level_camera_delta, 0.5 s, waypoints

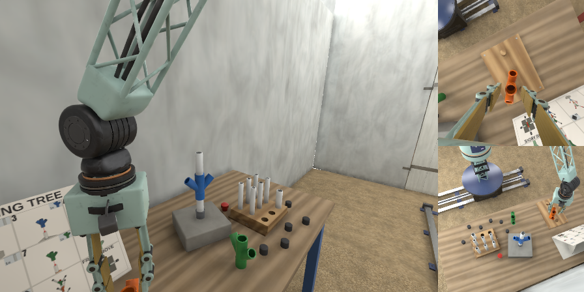R -196 401 335, 1 100 0, -97 1 -24, 60. Camera 534, 0 27 96, 100 -1 0

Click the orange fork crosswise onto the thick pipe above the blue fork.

R501528500499498501500
